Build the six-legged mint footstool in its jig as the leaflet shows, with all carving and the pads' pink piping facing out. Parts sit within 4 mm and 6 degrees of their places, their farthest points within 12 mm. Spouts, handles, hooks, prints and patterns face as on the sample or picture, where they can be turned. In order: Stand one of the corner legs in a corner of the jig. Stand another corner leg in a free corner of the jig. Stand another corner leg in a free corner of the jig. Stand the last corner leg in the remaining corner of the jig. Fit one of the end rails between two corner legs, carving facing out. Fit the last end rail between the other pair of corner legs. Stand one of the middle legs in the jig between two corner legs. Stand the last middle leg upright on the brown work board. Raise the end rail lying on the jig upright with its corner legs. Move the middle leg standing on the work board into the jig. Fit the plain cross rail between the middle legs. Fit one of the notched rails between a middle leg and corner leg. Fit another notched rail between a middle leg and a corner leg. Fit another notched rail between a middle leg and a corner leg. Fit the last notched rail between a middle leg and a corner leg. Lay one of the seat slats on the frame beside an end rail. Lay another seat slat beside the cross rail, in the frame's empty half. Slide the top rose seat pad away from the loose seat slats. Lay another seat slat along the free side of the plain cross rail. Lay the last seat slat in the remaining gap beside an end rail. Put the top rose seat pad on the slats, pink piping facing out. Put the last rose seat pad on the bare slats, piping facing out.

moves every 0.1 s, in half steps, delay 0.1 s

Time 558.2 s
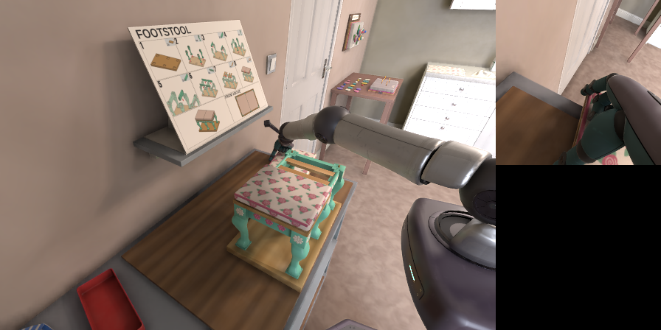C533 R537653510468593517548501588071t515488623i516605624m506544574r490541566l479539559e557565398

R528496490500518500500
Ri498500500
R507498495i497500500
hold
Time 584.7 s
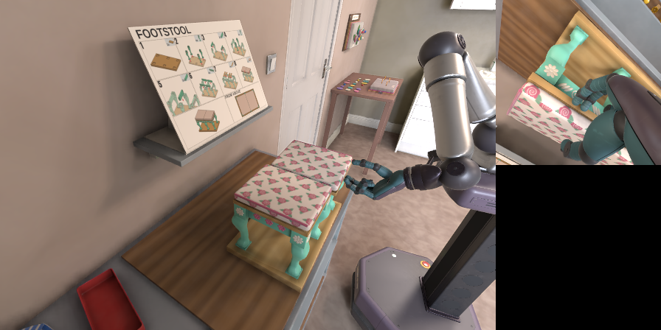C533 R578602398417490555495599510051t515514624i524580625m506579625r490540566l479539560e633525432

R492498509
hold
R503498503
hold
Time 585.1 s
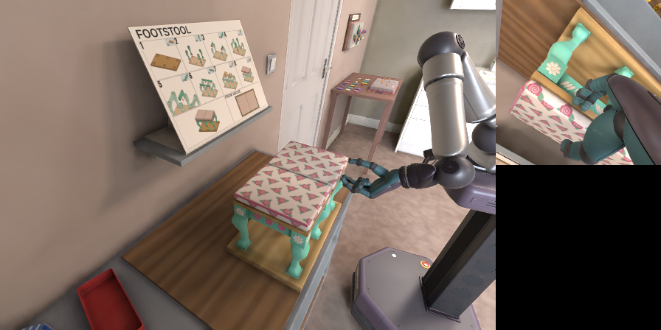C533 R577602399417491555495599510050t515514624i524580625m506579625r490540566l479539560e633525433

hold
hold
R519494491497500497500t500505500i500495500m500495500
R533488484494500492500e507492507
R529472494486502482500t500505500i500495500m500495500
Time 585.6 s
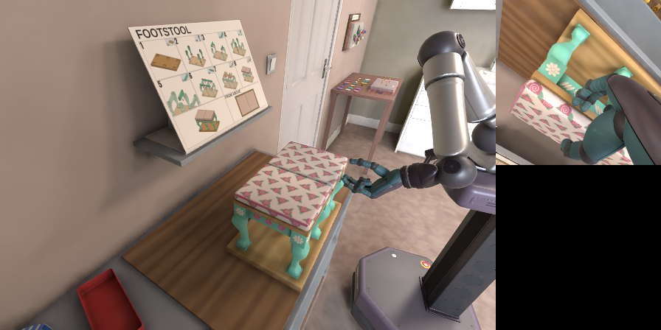C533 R577602399417491555496599510049t515515624i524579625m506578626r490540566l479539560e633525433

R513456512479502473500t500504500i500495500m500495500
R496444531475502469500t500504500i500495500m500495500
R482442543473500464500i500495500m500495500
R473444551473500464500t500504500i500495500m500494500
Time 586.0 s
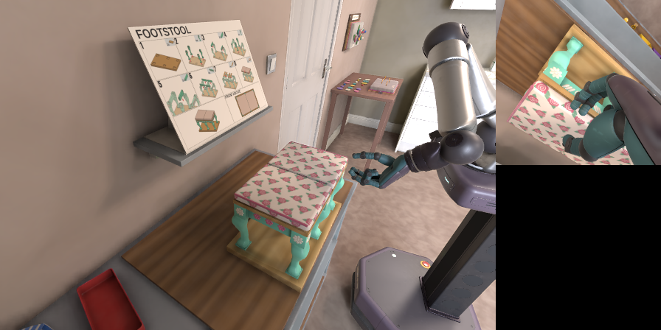C533 R580596401417511555512599498035t515521624i524571625m506571626r490540566l479539560e640520441

R467450557473500464500t500504500i500495500m500495500
R463458561473502464500t500504500i500495500m500494500e526518578
R462466563471502463500t500504500i500495500m500494500e512530573
R460476564471502463500t500504500i500495500m500494500e497540565
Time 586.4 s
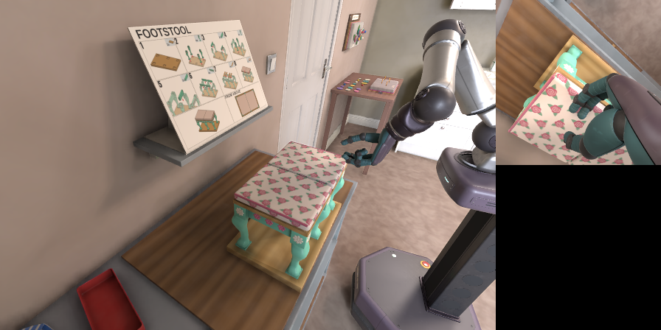C533 R574589410423537552533593483024t515525624i524565625m506564626r490540566l479539560e648519455

R458484564472500466500t500504500i500495500m500494500
R458494564472500466500t500505500i500495500m500494500
R458504564473500464500t500505500i500495500m500494500
R460518561473502464500t500505500i500495500m500494500
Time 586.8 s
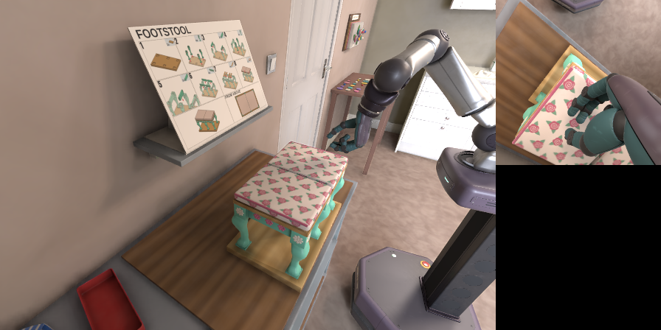C533 R567588420434561544552579468012t515530624i524559625m506557626r490540566l479539560e646526465

R464528557474502466500t500505500i500494500m500495500
R474538544477502471500t500505500i500494500
R481540529482500478500t500505500
R491530516489500485500t500505500i499497500
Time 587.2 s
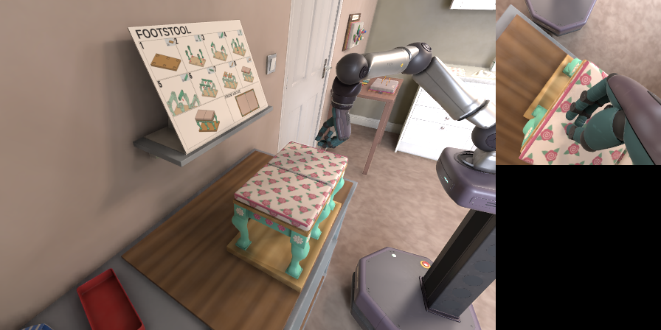C533 R562592428447577535565564458002t515536624i524553626m506551626r490540566l479539560e640536470

R498516509495500493500t500505500
R501504501t500503499m500499499
Rt501510496i499495497m499495497r500500499l500500499
Rt502517493i498491496m499491495r500500497l500500498
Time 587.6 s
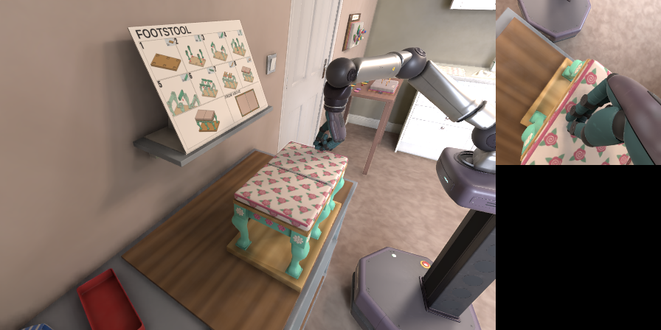C533 R560597430452582531569557455000t515540624i524551626m506551625r490540566l479539560e638540470

Rt503524489i497488494m499488493l501500497
R501500501t502515494i498493497m500493496r500500497l501501497
R503504503t500505499i499497499m501498499r500500497
R503508503t500499501i499499500m502502501r500500497l501501497
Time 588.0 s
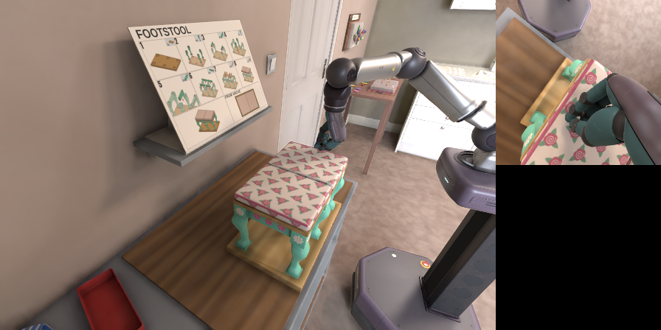C533 R560597430452582531569557455000t516545623i525550625m505547623r490540562l479539556e638540470

R503510503t499499500m500502501r500500497l500500498
R501512501r500501498l500501498
R501512501
R501514501r500501500l500501500
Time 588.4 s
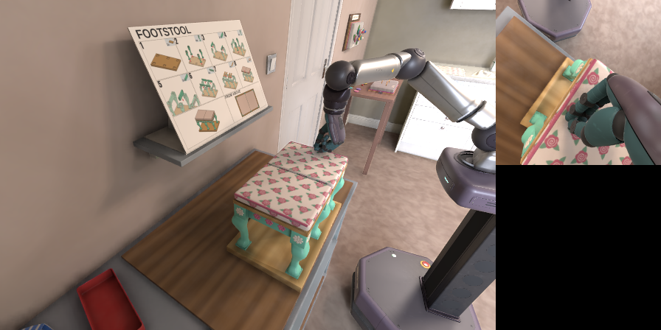C533 R560599430452582531568557455000t516543623i524551626m506549624r490541559l479540554e638541471

R503514500l500500501
R504516501r499500501
R501520501
R500520503t500502499i500501500
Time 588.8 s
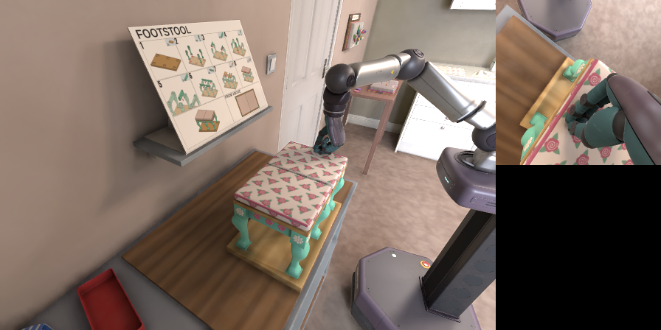C533 R560600430452582532568558455000t515541624i524548625m506548624r490541560l479541554e638542471

hold
Rt500503499i501503501m500504502
Ri501504501
hold
Rt500503498m500505502
R497512503t499502498i502505502
R499498501m499506503
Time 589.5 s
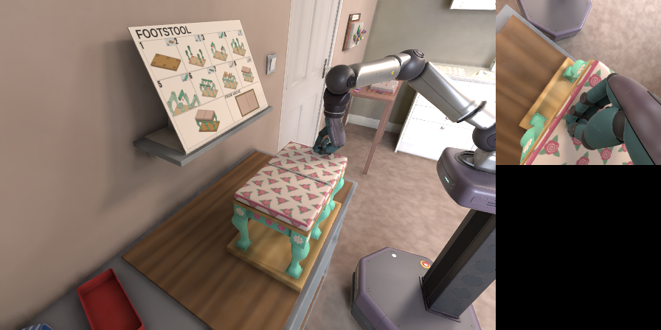C533 R561601430452582531568557455000t515539624i523546623m505545623r490541560l478541555e638542471

R499480501t499502499
R499464501
R501454501m500503501
R506462500t500506498i499497499m500498498r500500501
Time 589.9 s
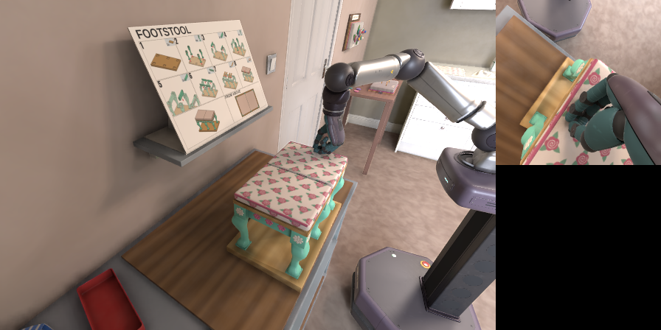C533 R560599430452582531569557455000t514541622i525551625m504550625r490541560l478541555e638541471

Rt502519492i497490496m500491495r501500500
Rt504530484i495484492m499485491r500501499l500500499
R501496501t503522490i496489495m500489494r500501497l500501498
Rt501511495i498493497m500495497
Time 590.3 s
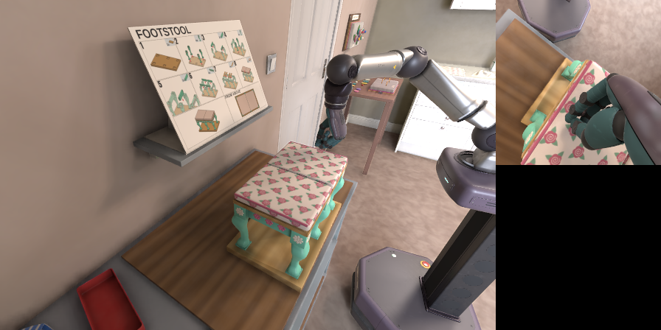C533 R560595430452582531569557455000t515547620i524549625m504548624r490541560l478540555e638539470

Rt499503499i501496499m497499500r500501497l500501498
R507488498t499498499i500501500m497503501r500500499l500500499
R514468494t499480503i502516503m499518504r500499502l500500502
R522448488t499461503i503530503m499536504r500499504l501498505
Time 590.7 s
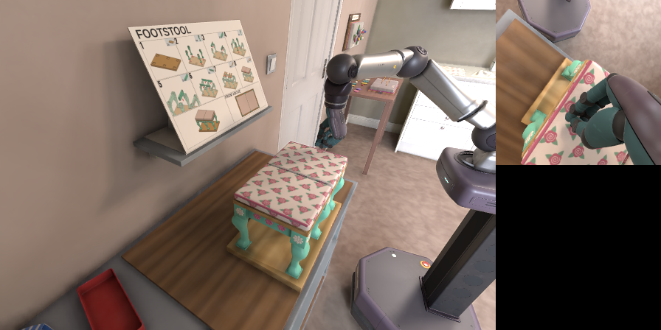C533 R560594430452582531569557455000t515546621i524551625m505549624r490542557l478542552e638539470

R528434485t499458503i501538501m500537502r500498508l501498507e512476492
R529428483i499522499m501523499r500499506
R529426483t500488499i498513497m501511497r500499505l500499503
R528430485i498504498m501504498r500500502
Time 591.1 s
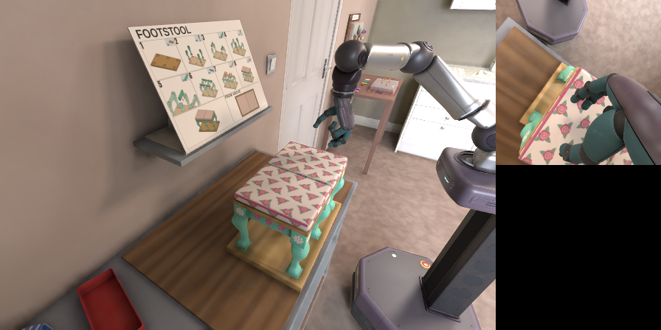C533 R564584428452582531568557455066t514505624i526587628m505587628r490540564l479539559e641535469

R526436483
R521450489t500500501
R512470492t500501501
R507486498i500499500m501499500
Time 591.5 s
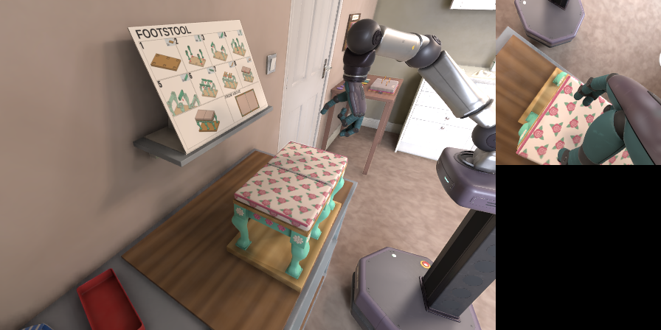C533 R568573425452582531568557455073t514503624i524590626m505590626r490540566l478539560e643530466

Rt501501500
Rt501501500
hold
hold
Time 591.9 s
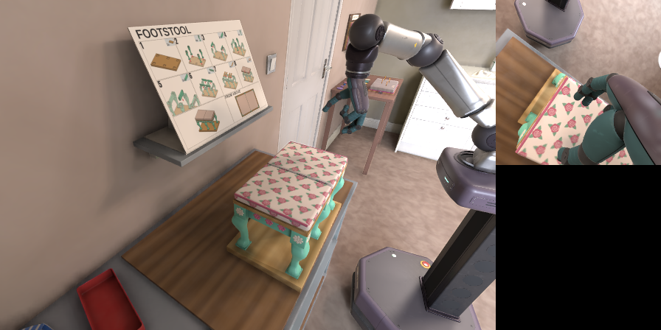C533 R569572425452582531569557455071t515504624i524590626m506590626r490540566l478539560e644529466

hold
hold
hold
hold
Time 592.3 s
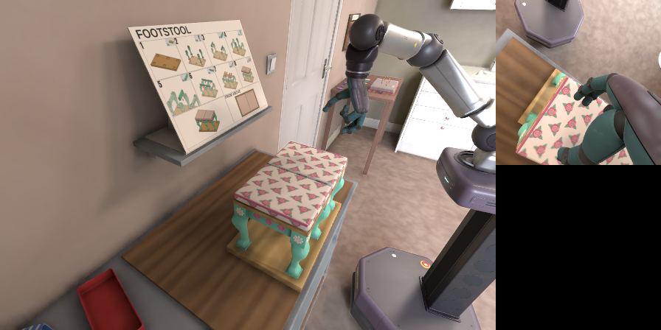C533 R569572425452582531568557455071t515504624i524590626m506590626r490540566l478539560e644529466

hold
hold
hold
hold
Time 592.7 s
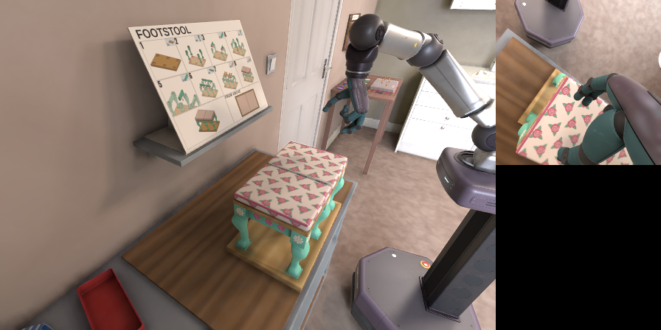C533 R569572425452582531568557455071t515504624i524590626m506590626r490540566l478539560e644529466

done
